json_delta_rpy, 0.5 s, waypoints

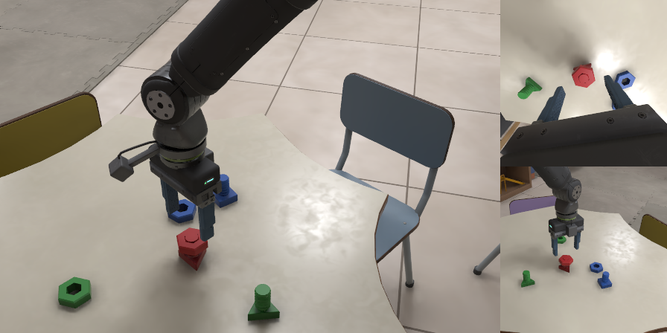R 544 376 615, 0 0 -100, 97 25 0, 75. Camera -37 587 1172, 70 -39 -60, -49 -87 -1

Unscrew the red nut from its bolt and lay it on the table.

{"arm": {"position": {"x": 0.1, "y": -1.5, "z": -37.9}, "rotation": {"roll": 0.0, "pitch": 0.0, "yaw": 0.3}}}
